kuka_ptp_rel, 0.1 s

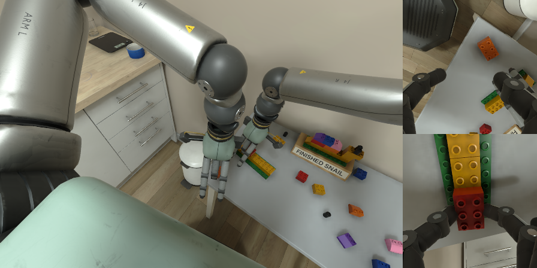R joints 98 4 -113 81 -68 13 11, 535 15 51, -4 3 -100, -92 40 4, 24, tips 0 -22 144, 23 86 142, 0 20 146, -23 80 145. L joints 120 27 -108 136 -68 15 32, 358 94 170, 1 0 -100, 97 25 1, 54, tips 0 37 145, 23 -103 129, 0 -35 147, -23 -103 129. Torso joints 686. Base. Camera 122 32 624, 55 26 -80, 42 -91 0

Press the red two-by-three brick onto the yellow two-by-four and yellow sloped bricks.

R: PTP_REL {A1 -0.31, A2 -0.11, A3 -0.16, A4 -0.29, A5 0.18, A6 -0.15, A7 -0.14}
R: GRIP(9.6)
L: PTP_REL {A1 -0.01, A2 0.00, A3 -0.02, A4 -0.07, A5 0.00, A6 0.02, A7 -0.07}
L: GRIP(54.1)
